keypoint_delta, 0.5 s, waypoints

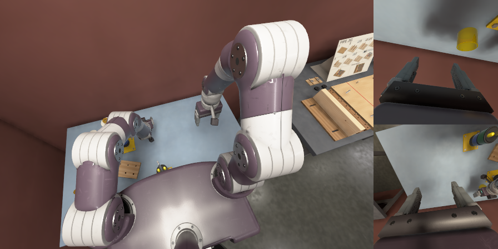R 88 605 367, 0 100 1, -95 0 -30, 76. L -275 873 521, -25 66 71, -95 0 -33, 82. Base. Camera 997, 0 87 49, 100 0 0

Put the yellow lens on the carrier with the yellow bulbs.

R500500500 L449547511452498410397498494 B500500500
